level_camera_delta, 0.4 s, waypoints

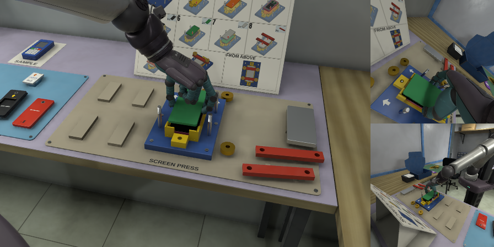R 15 443 629, 2 100 1, 97 -1 -23, 58, tips 15 10 125, 24 83 125, 6 83 125, -10 43 56, -22 42 51. Camera 503, 1 62 78, 100 -2 0

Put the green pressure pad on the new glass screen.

R500516499500500501485t500509499i499495500m500496499r500500500l501500500
